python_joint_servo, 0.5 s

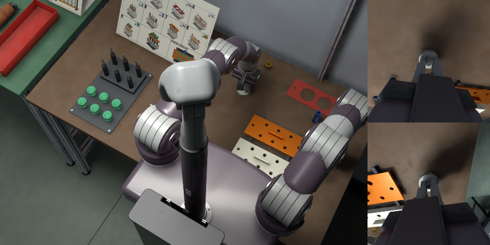R joints 8 63 29 79 0 10 -9, 435 -242 29, -1 0 -100, 1 -100 0, 13. L joints -4 84 10 49 0 37 5, 564 152 31, -1 0 -100, 2 -100 0, 20. Torso joints 918. Base. Camera -350 -188 1573, 38 27 -89, 52 -85 -3
right.servo_j([0.140, 1.096, 0.499, 1.381, 0.006, 0.171, -0.157])
right.gripper.move(0.013)
left.servo_j([-0.073, 1.470, 0.171, 0.858, 0.000, 0.645, 0.093])
left.gripper.move(0.020)
torso.move(0.918)
base.move(0.000, 0.000, 0.000)

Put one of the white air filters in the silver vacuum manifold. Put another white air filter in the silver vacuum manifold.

right.servo_j([0.137, 1.051, 0.504, 1.416, 0.006, 0.176, -0.154])
right.gripper.move(0.000)
left.servo_j([-0.074, 1.432, 0.184, 0.891, 0.000, 0.637, 0.094])
left.gripper.move(0.000)
